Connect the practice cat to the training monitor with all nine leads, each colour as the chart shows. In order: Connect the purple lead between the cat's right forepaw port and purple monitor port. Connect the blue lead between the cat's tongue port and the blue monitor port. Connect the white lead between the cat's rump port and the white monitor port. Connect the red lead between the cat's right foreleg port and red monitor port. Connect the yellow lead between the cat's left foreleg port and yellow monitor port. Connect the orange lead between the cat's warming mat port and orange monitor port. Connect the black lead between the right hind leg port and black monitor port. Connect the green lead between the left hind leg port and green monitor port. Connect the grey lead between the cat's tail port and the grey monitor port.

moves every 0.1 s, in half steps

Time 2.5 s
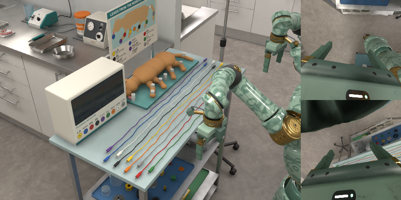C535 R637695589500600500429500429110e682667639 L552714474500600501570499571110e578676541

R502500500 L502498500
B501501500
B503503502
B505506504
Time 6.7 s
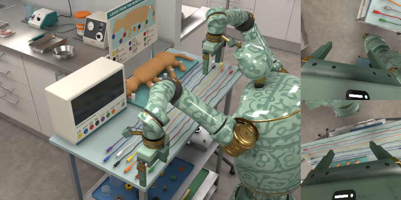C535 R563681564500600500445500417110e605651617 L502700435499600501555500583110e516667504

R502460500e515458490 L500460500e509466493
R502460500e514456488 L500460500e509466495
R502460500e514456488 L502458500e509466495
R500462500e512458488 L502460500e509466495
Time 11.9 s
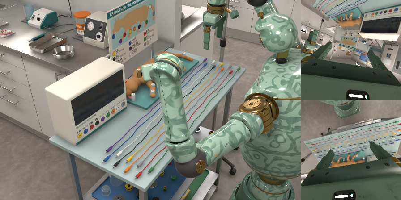C535 R562652565500600500444500417110e614619610 L505639489485552584401497484110e528680427

L499568533444532575500e514472484
L501574538449534552500e502478498
L504574540453534537500e495482505
L507572535454532529500e491482509
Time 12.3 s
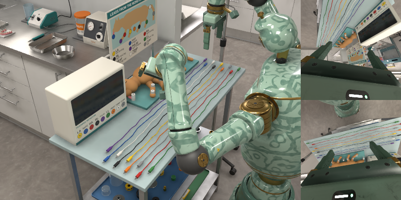C535 R562652565500600500444500417110e614619610 L504654497480574564409461515110e529675426

L510572527455534524500e491482509
Re500500502 L513570520457536522500e493484509
Re500504500 L514568514458536520500e495484507
Re500504500 L511564509460534518500e497484506
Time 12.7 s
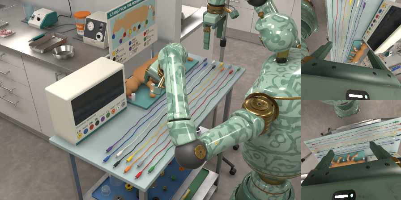C535 R562652565500600500444500417110e614619610 L506669502480588543424458550110e528672428

L512560500462534515500e499486506
Re500500500 L514556496463534513500e499486504
L513554492465534511500e501486504
L513550490467532509500e501486504
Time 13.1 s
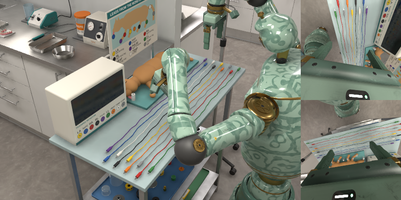C535 R562652565500600500444500417110e614620610 L509682501479595523443469576110e528669429

L512546486469530506500e501486504
L512542484470528504500e501486504
L512538482472526504500e501488504
L512534482474524504500e502490500
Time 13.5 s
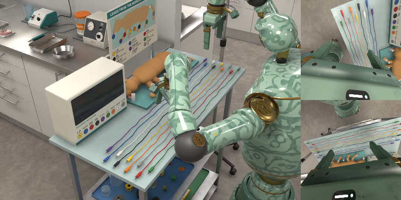C535 R562652565500600500445500417110e614619610 L511690498479597508459484590110e528666429

L510530482478522501500e504490497
L510526482480520499500e502488502
L510522482482518499500
L510520484484516500500
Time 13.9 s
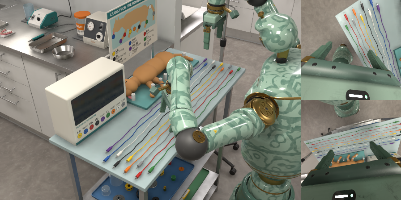C535 R562652565500600500445500417110e614619610 L512696495479598496474498596110e528664429

L506518487486514500500
L506514487488512500500e502494502
L507510489490510499500e504492497
L505506491494508499500e502496502
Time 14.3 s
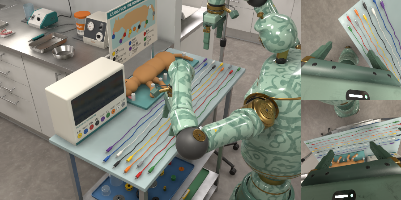C535 R562652565500600500444500417110e614620610 L514699492478597489484508598110e529663429

L503504495496504499500e500498500
Le500498500
hold
hold
hold
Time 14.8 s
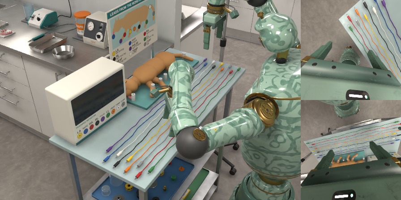C535 R562652565500600500444500417110e614620610 L514700492479597488485509598110e529663429

R504508516502504500460 L494504501500498500460
R507518533502508500460 L484508504498496502460
R510528555504512501460 L473512508498494502460
R512536573508516503460 L465516511499492504460
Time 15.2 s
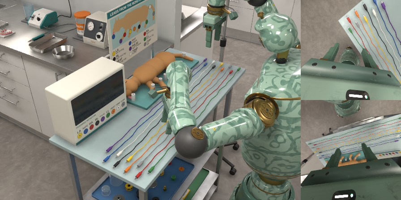C535 R563655569501600501441501419064e616621615 L512701492478597487483510598070e528663430

R516546587510520503460 L461520511499488504460
R519550592510524503486 L457520512501486506500
R517550595512528502500 L456522514501484506500
R518552596514530502500 L456522514499482506500
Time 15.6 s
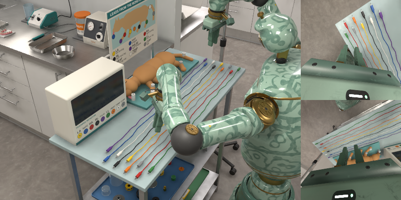C535 R567666590499600510427506432021e624626628 L502706495477596484472510595021e525664434

R515550595514532502500 L457522512499482508500
R518552596515534504500 L459522512499484508500
R517552595517534504500 L461520511499484506500
R515550593517534504500 L463520513499484506500
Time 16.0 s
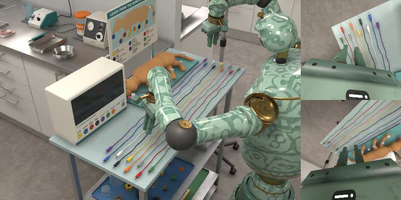C535 R570678611501598520413511452021e632632637 L492711497475595479459509591021e521664439

R515548591516534502500 L463520513499484508500
R514548589516534502500 L463520511499482508500
R514550589517534504500 L465520511499482506500
R514550589517534504500 L465520511499484506500
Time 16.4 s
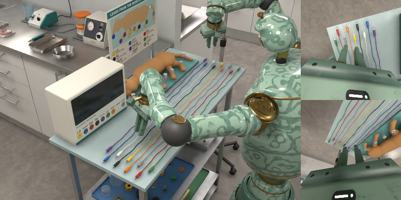C535 R573689630505595530404513476021e637637642 L484715500474593475447508585021e518665445

R514550589515534504500 L465520511499484506500
R512550589515534504500 L465522511499482506500
R511550589517534504500 L463522513499482508500
R511552591517536504500 L463522513499484508500
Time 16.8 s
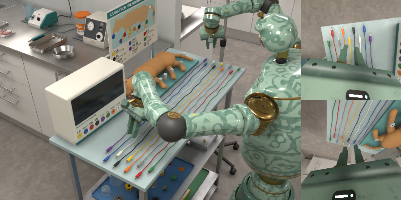C535 R577700649512592538401512502021e640643647 L477720502474592470436506577021e515667452

R511554591517534504500 L463524513499484506500
R511554593517534504500 L463524513499484506500
R511556593515532504500 L463526513499482506500
R509556594515532504500 L461526513499484508500
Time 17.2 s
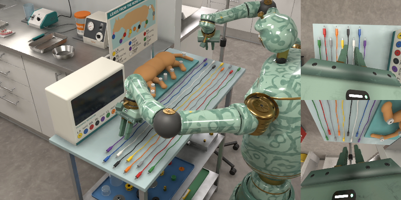C535 R579712668520588544404508528021e639650650 L469725505474590466427505568021e513669459

R509558592515530504500 L462528515499484508500
R507558590514526502500 L462530515499484506500
R503560591512524502500 L462532515501486506500
R500562587510522503500 L464532515501488506500
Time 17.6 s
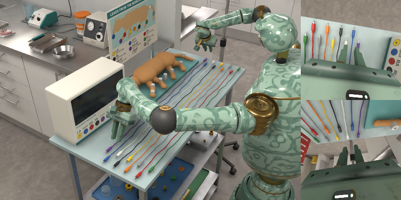C535 R581725688529584547412504547021e634659652 L460731508474589462419502559021e510673468

R497560577508516503500 L468532515499490504500
R493554566506510503500 L474530514
R488542544 L483522510500498502500
R487528524 L491512505
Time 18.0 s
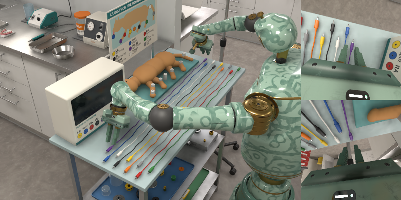C535 R580736702532582547417501555021e627669652 L454738511475588460416501555021e510678476

R491512509 L496506501
hold
hold
hold
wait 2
